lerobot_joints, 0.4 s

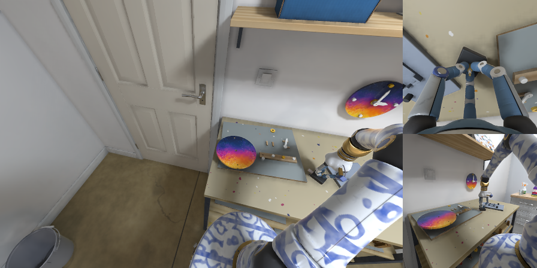R joints 40 39 8 89 -6 52 -77, 485 -290 36, 0 1 -100, 68 74 0, 5, tips 0 -11 147, 9 5 147, -9 5 147. Torso joints 522. Base. Camera 17 171 685, 65 17 -74, 25 -97 0
{"j1.pos": 39.8, "j2.pos": 39.3, "j3.pos": 7.7, "j4.pos": 89.5, "j5.pos": -5.9, "j6.pos": 52.0, "j7.pos": -77.5, "grip.pos": 4, "thumb_x.pos": 0.0, "thumb_y.pos": -10.6, "thumb_z.pos": 146.9, "index_x.pos": 9.4, "index_y.pos": 5.3, "index_z.pos": 146.5, "middle_x.pos": -8.7, "middle_y.pos": 5.3, "middle_z.pos": 147.1, "t1.pos": 522.3, "forward.pos": 0.0, "left.pos": 0.0, "turn_left.pos": 0.0}

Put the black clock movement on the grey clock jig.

{"j1.pos": 39.9, "j2.pos": 38.9, "j3.pos": 7.8, "j4.pos": 89.4, "j5.pos": -5.8, "j6.pos": 52.5, "j7.pos": -77.5, "grip.pos": 0, "thumb_x.pos": 0.0, "thumb_y.pos": -2.8, "thumb_z.pos": 143.3, "index_x.pos": 1.4, "index_y.pos": 1.0, "index_z.pos": 141.7, "middle_x.pos": 0.9, "middle_y.pos": -0.4, "middle_z.pos": 141.7, "t1.pos": 522.4, "forward.pos": -0.1, "left.pos": 0.1, "turn_left.pos": 0.0}
